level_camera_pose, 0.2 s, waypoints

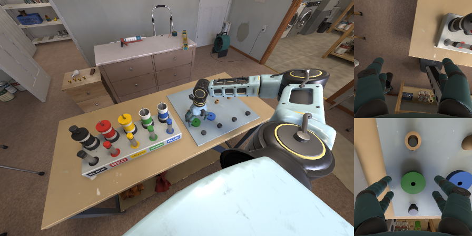R 112 548 416, 1 100 0, 90 -1 43, 84, tips 19 -50 131, 19 50 131, -19 50 131, -19 -51 131. L -520 268 32, 0 100 0, 81 0 58, 112, tips 19 66 131, 19 -66 131, -19 -66 131, -19 66 131. Base. Head -35 52. Camera 591, 0 79 62, 100 0 0
R528637354501600500590499543084t500500500i500500500m500500500r500500500 L370567258500600500581500558112t500500500i500500500m500500500r500500500 B500500500 E500500

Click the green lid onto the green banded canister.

R528641354501600500590499543062t500512500i500490500m500489500r500511500
